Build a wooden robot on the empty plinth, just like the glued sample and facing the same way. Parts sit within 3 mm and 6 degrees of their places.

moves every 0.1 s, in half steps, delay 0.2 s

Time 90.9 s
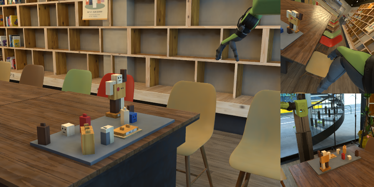C512 R618540660500600500427500569096t515488623i521606624m504606625r487607622e675432628

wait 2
Ri501500500r500489501
Ri502500500m501500500r500458494
Ri502500500m502500500r502437467
Rm502500500r503449447
Rr502478457
Rr501496479
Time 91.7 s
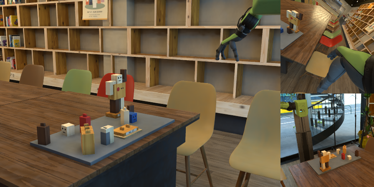C512 R618540660500600500427500569096t515488623i523605624m505606625r488550603e675432628

Rr500499493
Rr500500495
B500500502
B500500509
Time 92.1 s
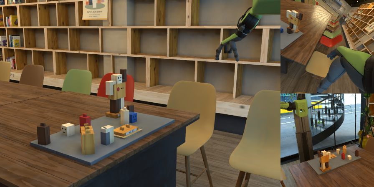C512 R618540660500600500427500569096t515488623i523606624m506606625r490539569e675432628

B500500518
B500500527
R497500500 B500500535
B500500543
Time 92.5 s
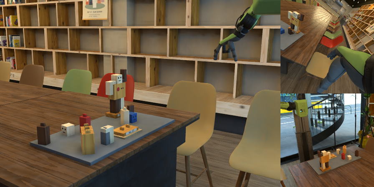C512 R613540660500600500425500566096t515488623i523606624m506606625r490540566e669432630

R497498500 B500500550
B500500556
R497500497 B500500562
B500500568
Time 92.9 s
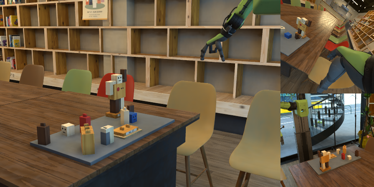C512 R591540656500600500417500555096t515488623i523606624m506606625r490540566e650432634

R499500499 B500500573
B500500576
B500500579
B500500581
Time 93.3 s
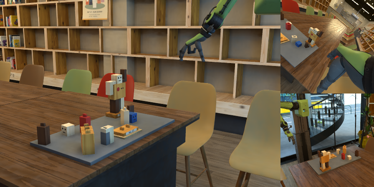C512 R560540645500600500407500536096t515488623i523606624m506606625r490540566e622432636

R499498499 B500500581
B500500581
B500500580
B500500578
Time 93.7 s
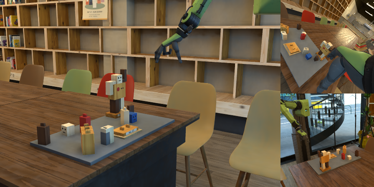C512 R532540627500600500401500515096t515488623i523606624m506606625r490540566e597432632

R501500499 B500500574
B500500571
B500500566
B500500560
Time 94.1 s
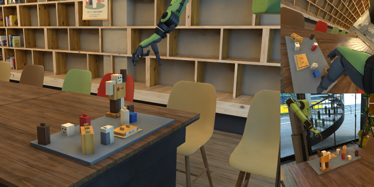C512 R504540597500600500401500489096t515488623i523606624m506606625r490540566e562432618

B500500553
R501500501 B500500546
B500500539
B500500531
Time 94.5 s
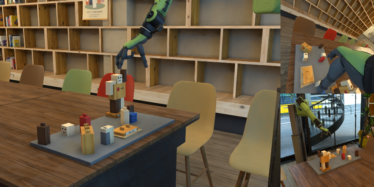C512 R491540575500600500404500473096t515488623i523606624m506606625r490540566e548432608

B500500523
R501500501 B500500514
B501500506
B507500507
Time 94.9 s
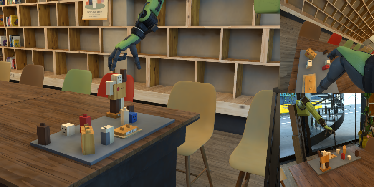C512 R485540561500600500407500463096t515488623i523606624m506606625r490540566e538432599

B518500517
B531501529
B542502540
R489504491 B551502548
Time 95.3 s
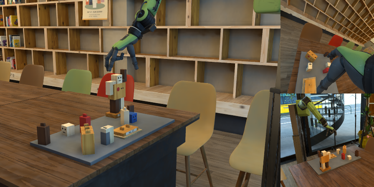C512 R479540554499600500409499459096t515488623i523606624m506606625r490540566e527432592

B557503553
B561503558
B562503558
B560503556
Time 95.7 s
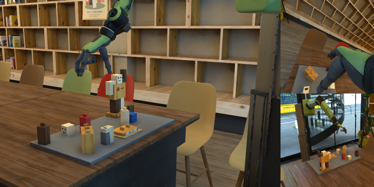C512 R451540519500600500416500446096t515488623i523606624m506606625r490540566e492432562

B556503553
B548502545
B539502536
B527501526
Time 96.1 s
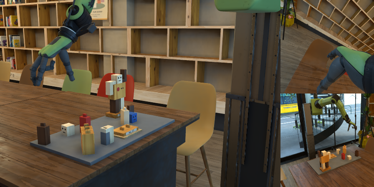C512 R429541477500600500426501432096t515488623i523606624m506606625r490540566e463432528

B515501512
R505498509
hold
hold
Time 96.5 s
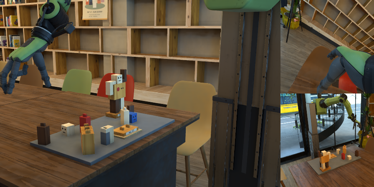C512 R422541459500600501431501428096t515488623i523606624m506606625r490540566e455432517

hold
R497500494
hold
hold
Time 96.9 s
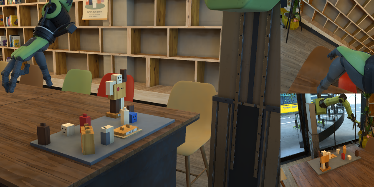C512 R422540461500600500431500428096t515488623i523606624m506606625r490540566e455432518

hold
R495506515503496503500t500504501i500493501m500496500 B500500500
R485514532504492504500t500512501i500485501m500488500
R479522551505488509500i501486501m500488500
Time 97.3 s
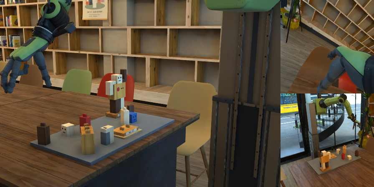C512 R422540461500600500431500428096t515488623i523606624m506606625r490540566e455432518

R475528568508482512500t500513500i501489500m500488500
R471532582509480513500t500512500i500489500m500488500
R468534590511478515500t500513500i500489500m500488500
R471534593512478516500t500512500i500495500m500488500
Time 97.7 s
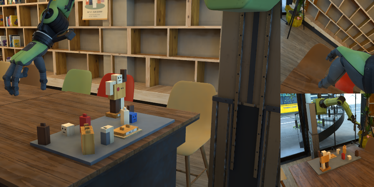C512 R418545471494600504438499421076t515501624i524590626m506593625r490540566e458439527

R474534593510478518500t500505500i500495500m500495500
R475532595510478518500t500503500m500496500
R478528598510478518500t500503500
R482526600510476518500t501516498i499491499m500491498r500500498
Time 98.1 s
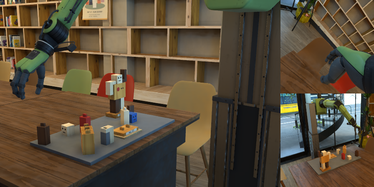C512 R410553495479597510454499411050t515515624i524579626m506580625r490540566e468452542

R486524596510478518500t500504500i500498500m500497500r501500500
R490518584509482516500t500497500i500502500m500501500r500500501
R493514570509486513500r500500501
R497510554507490510500
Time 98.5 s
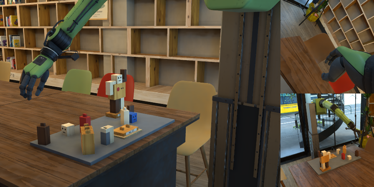C512 R405558514466593512468500405034t516524624i523572625m506573624r490540565e474459548

R499506538504492507500
R500502521
R500500506501498501500
R500500500
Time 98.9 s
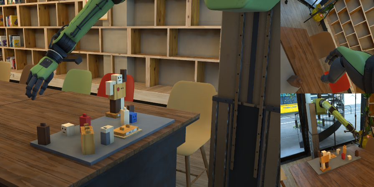C512 R404560527457590512477502403046t515516624i523577625m506577625r490540566e478464550

hold
hold
R500508500e500508500
R500522500e500522500
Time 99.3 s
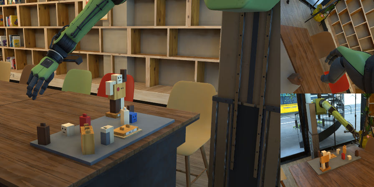C512 R404560527457589512478503402046t515516624i523577625m506577625r490540566e479465550

R499538499e500536500
R499550499e504548502
R499558499e508554503
R497552500e505550503
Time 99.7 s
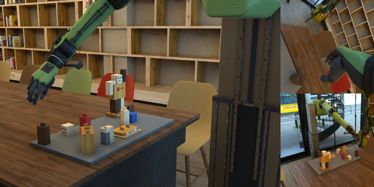C512 R404568527456589512478503403046t515516624i523577625m506577625r490540566e479472551

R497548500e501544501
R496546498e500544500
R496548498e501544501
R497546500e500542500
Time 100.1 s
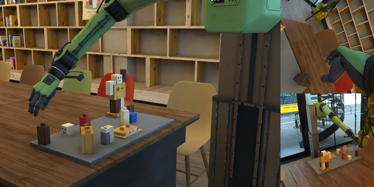C512 R405577527456589513477502403046t515516624i523577625m506577625r490540566e479480551

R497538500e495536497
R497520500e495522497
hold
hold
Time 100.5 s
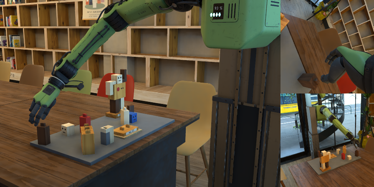C512 R404586527457589512478502403046t515516624i523577625m506577625r490540566e478491550

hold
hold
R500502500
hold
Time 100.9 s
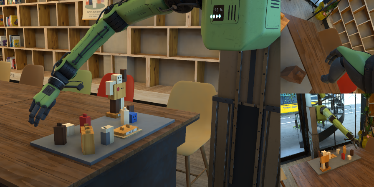C512 R404586527457589512478502402046t515516624i523577625m506577625r490540566e478490550

R504500504499498499500t500494500i500506500m500506500
R512498513496494496500
R523498525493488490500
R535496533491484487500
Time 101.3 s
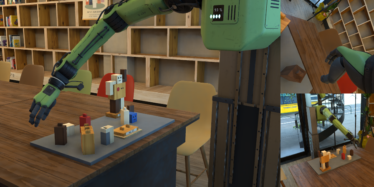C512 R405586529458590510480502402054t515512624i523582626m506582625r490540566e479491551

R541492533488484487500
R545490529488484487500
R544494522491486490500
R539500511492490491500
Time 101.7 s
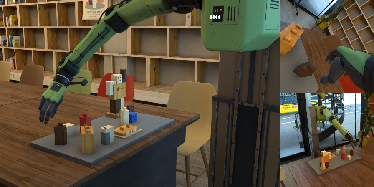C512 R412585535466594499491496401057t515511624i523583625m506583625r490540566e479491551

R528502502496494493500
R513500499
hold
hold
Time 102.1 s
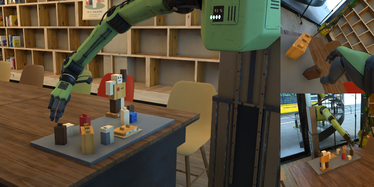C512 R420585537472596492497491400057t515511624i523583625m506583625r490540566e481491552

R504498502497500503500t500505500i500496500m500496500
R508498503491498505500i500495500m500495500
R510498505488496505500t500505500i500495500m500495500
R510498505488496505500t500506500i500498500m500498500
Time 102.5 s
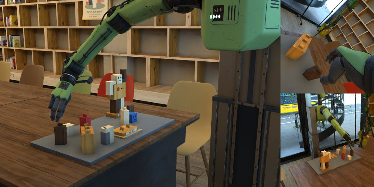C512 R421585537470595490498488401051t515514624i523580625m506580625r490540566e482492553

R508498503490498504500t501517498i500493499m500493499r500500497
R508496503491498505500t500504500i500497500m500498500r500500499
Rt500495500i500501500m500501500r500500501
hold
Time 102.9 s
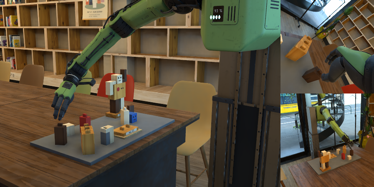C512 R422584538468593481501480402033t516526623i523574625m506574625r490540564e485497554

Rr500500501
R501500499
R501500499
hold
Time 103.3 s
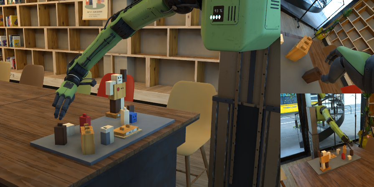C512 R422584538467592481501480402046t515516624i523578625m506578625r490540566e485497554

hold
hold
R499520499504506504500
R500540497508510509500
R500544497509512510500
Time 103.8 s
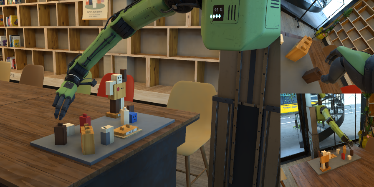C512 R422585538466592481501481402047t515516624i523578625m506578625r490540566e486497554

R500540497508512509500
R500534497507510507500
R501528499507508507500
R500520500505506506500
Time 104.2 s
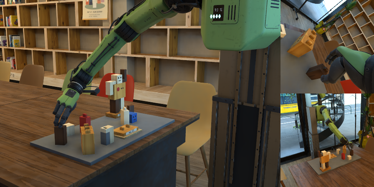C512 R422593537459591490494486401047t515516624i523578625m506578625r490540566e489501555

R500514500503504503500
R500506500501502501500
hold
hold
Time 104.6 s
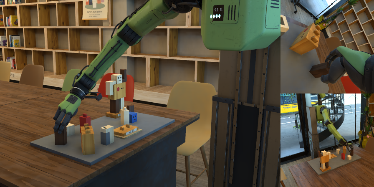C512 R422598537455589495489489401047t515516624i523578625m506578625r490540566e491504555

Rt500505500i500495500m500496500
hold
Rt500505500i500495500m500496500
Rt500504500i500495500m500496500
Ri500495500m500496500
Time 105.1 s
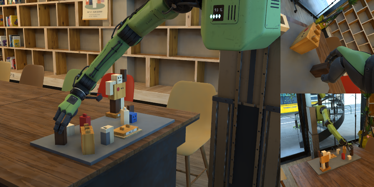C512 R422598537455589495489489401039t515520624i523573625m506574625r490540566e491504555

Rt500503500i500495500m500496500
Rt500503500i500495500m500496500
Rt499503500i500495500m500496500
Rt499503500i500495500m500496500
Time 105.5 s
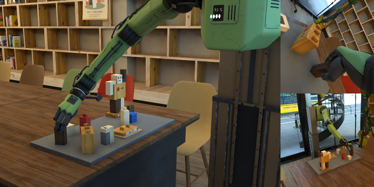C512 R422598537455589495489489401030t516524624i523567625m506570625r490540566e491504555

Rt500499500i500501500m500496500
Ri500501500m500496500
Rt501505499i500497499m500499499
Rt501512498i499493499m500498499r500500497
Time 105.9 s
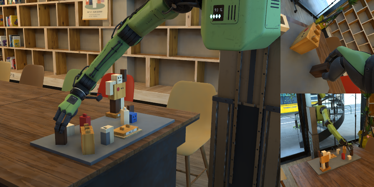C512 R422598537455589495489489401027t515524624i524565626m506566625r490540566e491504555

Rt501517496i499491498m500496498
R500496500499498499500t501514497m500494498r500500497
R500488500499496496500t501514497i499491498m500493498r500500497
R499478501497494494500r500500497
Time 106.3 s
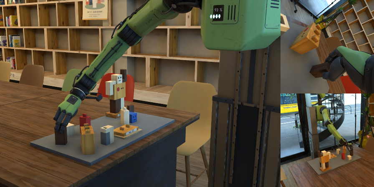C512 R422598537455589495489489401024t515526624i524564626m506566625r490540563e491504555

R497468500495490491500r500500497
R499458501491488490500
R499448501488486489500r500501497
R500444503487486488500
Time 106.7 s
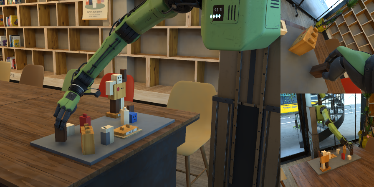C512 R422592537460591490494487401023t515526624i524563626m506565625r490540560e488499555

R499444501488486489500
R499450501489488491500t502515496r500501498
R499458501491490492500
R500470500493494495500
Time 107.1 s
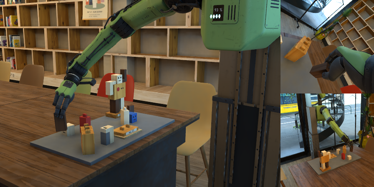C512 R422581538469592478503478403023t515525624i524563626m506565625r490541557e483495553

Ri499492497r500501499
hold
hold
R500494500
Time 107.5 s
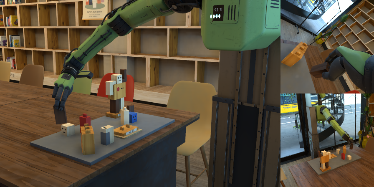C512 R422576538473592473506474404023t515526624i524563626m506565625r490542556e482494553

R500482500e499484499
R501472499e499472499
R501470499e500470500
R501480499e500480500
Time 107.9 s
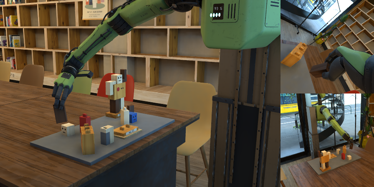C512 R422574538473592473506474404023t515526624i524563625m506565625r490543555e482492552

hold
hold
hold
hold
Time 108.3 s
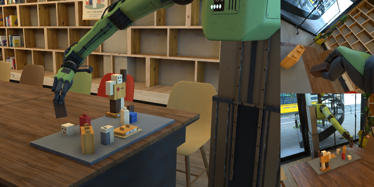C512 R422570537473592473506474404023t515526624i524563625m506565625r490543555e482488553

hold
B500500497
B500500489
B500500477
R503498503 B500500464
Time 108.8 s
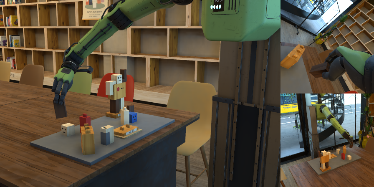C512 R422570538473592473505474404023t515526624i524563625m506565625r490543555e483488554

R504498504 B500500453
B500500444
R501500501 B500500436
B500500430
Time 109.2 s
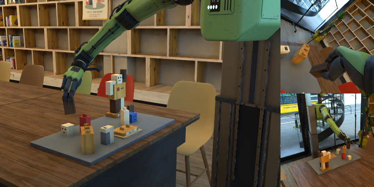C512 R430570553470592476496474404023t515526624i524563625m506565625r490543555e491488562

B500500426
R503498500 B500500424
B500500425
B500500426
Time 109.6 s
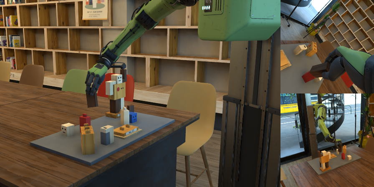C512 R454570586465592484473474407023t515526624i524563625m506565625r490543555e519488581

R499500499 B500500429
B500500435
B500500444
B500500453
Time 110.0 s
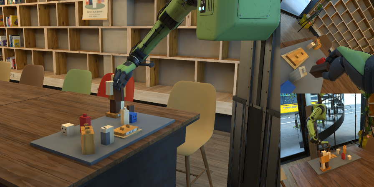C512 R482570610463592492453474416023t515526624i524563625m506565625r490543555e544488591

B500500463
R497498497 B500500474
B500500486
R496500498
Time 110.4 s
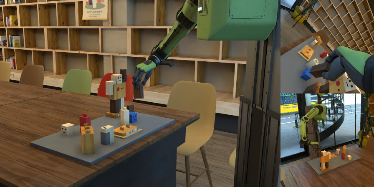C512 R500570621462592496443474422023t515526624i524563625m506565625r490543555e556488593

hold
hold
hold
hold
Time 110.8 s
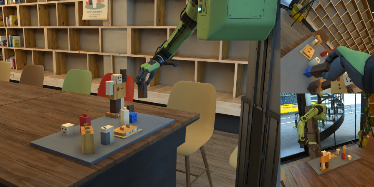C512 R504570622462592497441474424023t515526624i524563625m506565625r490543555e559488594

R499506484497496500500
R496512466496494498500
R494518449493490498500
R491520433493488498500
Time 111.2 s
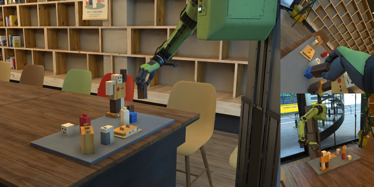C512 R503571619462593495443473423023t515526624i524563625m506565625r490543555e559488594

R489524419492486497500
R482524408493486498500
R471524408497490500500
R460520410503494500500
